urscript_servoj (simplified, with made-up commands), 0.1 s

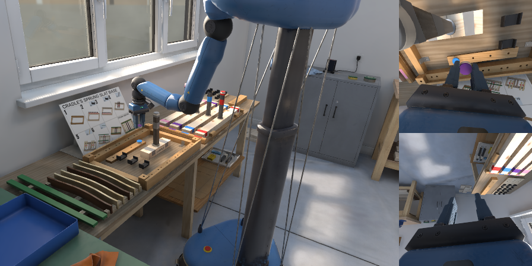R joints 40 1 140 -1 -106 1, 386 -473 362, 44 -38 -81, 65 76 0, 44. L joints 23 12 88 0 -100 -12, 482 384 135, 1 1 -100, -19 98 0, 28. Torso joints 790. Base. Camera -934 940 790, 76 -51 -41, -53 -85 7
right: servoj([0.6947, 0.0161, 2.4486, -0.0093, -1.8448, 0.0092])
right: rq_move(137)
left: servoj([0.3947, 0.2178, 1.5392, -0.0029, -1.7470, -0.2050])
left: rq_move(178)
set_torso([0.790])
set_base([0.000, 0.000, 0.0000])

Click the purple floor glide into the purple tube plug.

left: servoj([0.2742, 0.2282, 1.5991, 0.0058, -1.8188, -0.1872])
left: rq_move(255)
set_base([0.000, 0.000, 0.0001])
